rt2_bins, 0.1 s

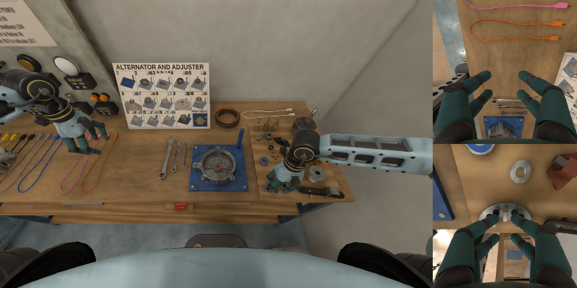R 322 -235 35, -14 0 -99, 2 -100 0, 18, tips 19 -17 131, 19 17 131, -19 18 131, -19 -17 131. L 425 416 158, 0 0 -100, 100 1 0, 44, tips 19 30 131, 19 -30 131, -19 -30 131, -19 30 131. Base. Head 0 54. Camera 126 1 579, 58 0 -81, 0 -100 0

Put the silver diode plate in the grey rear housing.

0 128 128 128 128 128 128 212 128 128 128 128 128 128 128 128 128 128 128 128 128 128 128 128 128 128 156 128 128 128 128 128 128 128 128 128 128 128 128 128 128 128 128 128
